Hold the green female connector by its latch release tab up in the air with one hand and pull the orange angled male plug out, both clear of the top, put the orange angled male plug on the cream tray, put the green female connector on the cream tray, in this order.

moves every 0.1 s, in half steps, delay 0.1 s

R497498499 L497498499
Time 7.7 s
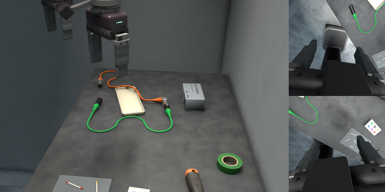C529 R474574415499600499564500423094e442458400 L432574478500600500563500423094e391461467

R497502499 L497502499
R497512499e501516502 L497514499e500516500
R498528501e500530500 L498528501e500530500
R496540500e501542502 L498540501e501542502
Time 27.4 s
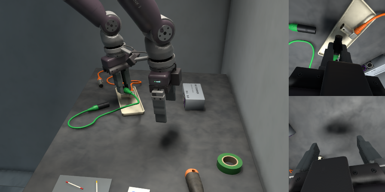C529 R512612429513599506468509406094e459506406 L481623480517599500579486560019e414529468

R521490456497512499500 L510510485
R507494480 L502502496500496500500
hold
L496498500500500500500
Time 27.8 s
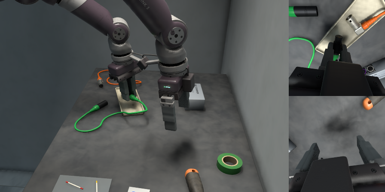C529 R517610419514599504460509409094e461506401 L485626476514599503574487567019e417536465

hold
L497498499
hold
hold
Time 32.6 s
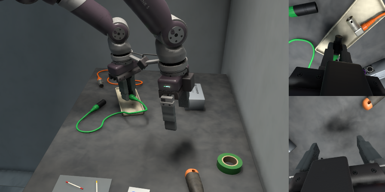C529 R517610419514599503460508409094e461506401 L484626476514599503574488567019e417535465

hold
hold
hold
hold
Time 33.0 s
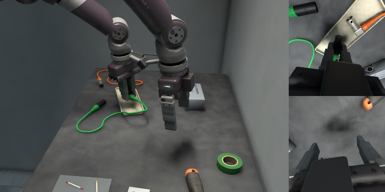C529 R517610419514599503460508409094e461506401 L484626476514599503574488567019e417535465

L500504500
L503510501
L503518501
L502522499
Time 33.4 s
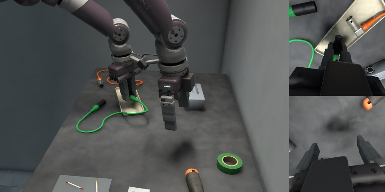C529 R517610419514599503460509409094e461506401 L485627476514599503574488567019e417537465

L500524500
L498522501
L497514499
L497504499
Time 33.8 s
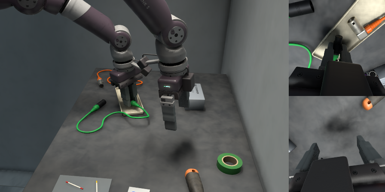C529 R517610419514599503460509409094e461506401 L486633476513599503574488567019e417543465

L497500499500502500500
hold
hold
hold
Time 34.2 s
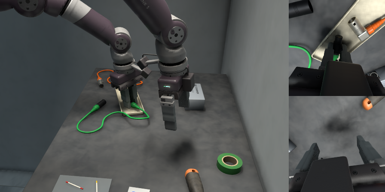C529 R517610419514599503460509409094e461506401 L486634476514599503574488566019e417544465

hold
hold
L496496500500500500510
L496498500500500500509
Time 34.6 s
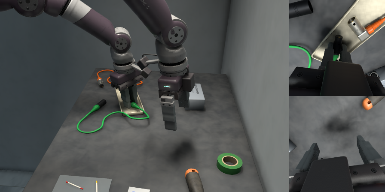C529 R517610419514599503460508409094e461506401 L486634476514599503574488566019e417544465

hold
hold
L498488501
L497472499
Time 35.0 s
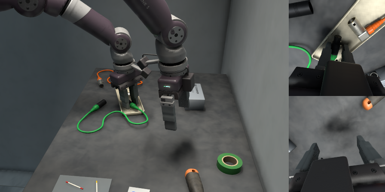C529 R517610419514599503460508409094e461506401 L486634476513599503574488566028e417544465

L493450500
L488426500
L478410501500500500531
L463406503
